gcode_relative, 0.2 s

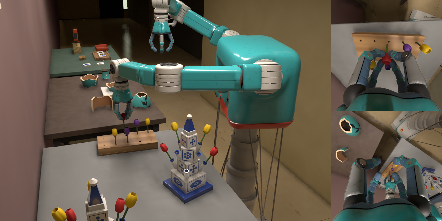R 381 -169 371, 0 -1 -100, -2 100 -1, 39, tips 0 -26 123, 26 0 123, 0 27 123, -26 0 123. L 547 37 131, 0 0 -100, -50 -86 0, 16, tips 0 14 123, 15 0 123, 0 -15 123, -15 0 123. Base. Camera 387 1239 679, -2 -92 -40, -100 2 0

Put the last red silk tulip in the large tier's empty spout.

T1 G91 G1 X0.0 Y0.0 Z0.0 A0.0 B0.0 C0.0 S39.4
T2 G91 G1 X6.8 Y26.5 Z33.5 A-1.5 B0.5 C0.0 S1.5
